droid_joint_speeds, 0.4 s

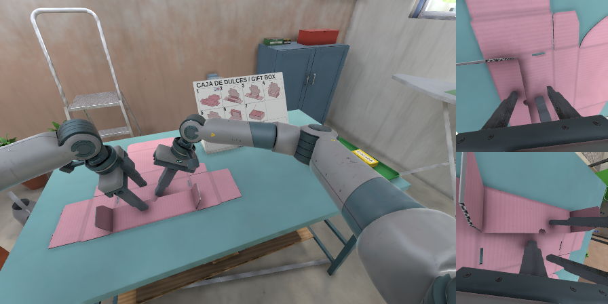R joints 77 27 -80 95 -89 64 -115, 625 30 816, 3 55 -84, 1 84 55, 0. L joints 84 34 -82 108 82 -79 -19, 605 77 838, 16 -25 -96, 98 -4 17, 77. Torso joints 574. Base. Head -21 37. Camera 129 -31 1315, 75 -28 -60, -35 -94 0

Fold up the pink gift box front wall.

[0.00, 0.00, 0.00, 0.01, 0.00, 0.00, 0.01, 1.00, 0.05, 0.03, 0.03, 0.10, -0.01, -0.02, 0.06, 0.40, 0.001, 0.000, 0.000, 0.000, 0.00, 0.00]
